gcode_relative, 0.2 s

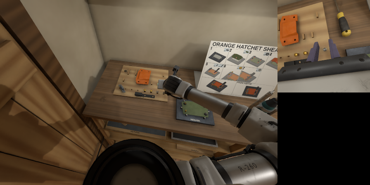R 705 -210 84, 63 -16 -76, -24 -97 1, 29. Base. Camera 244 -6 641, 61 -5 -79, -9 -100 0

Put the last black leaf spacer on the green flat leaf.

G91 G1 X33.3 Y36.1 Z-0.5 A0.0 B0.7 C11.0 S28.7
